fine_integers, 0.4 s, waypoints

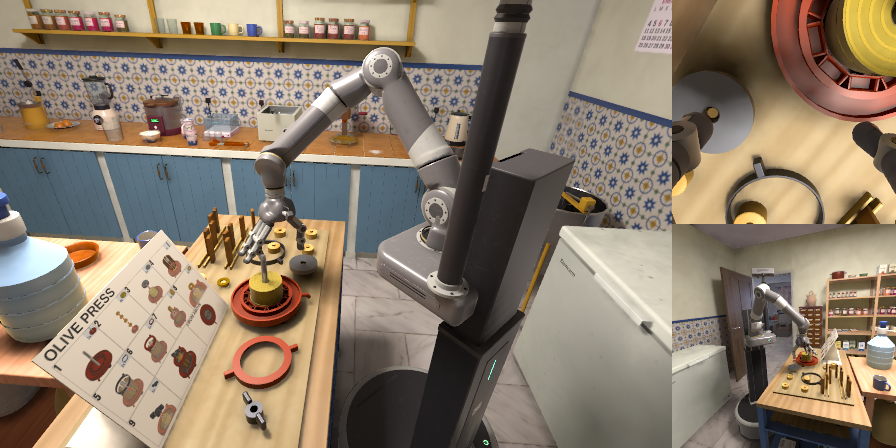R 456 280 139, -17 5 -98, 16 99 2, 108, tips 0 -67 176, 30 119 162, 0 65 178, -30 120 161. Base. Camera -356 738 758, 66 -56 -49, -63 -77 3
45564,28023,13911,-2436,-29604,-488,10838,0,-6707,17599,3034,11915,16195,0,6461,17840,-3034,11955,16149,0,0,0

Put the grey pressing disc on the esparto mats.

45543,20215,10525,-5831,-28129,-1002,10855,0,-6670,17572,3034,12475,15746,0,6501,17836,-3034,12468,15651,18,0,2
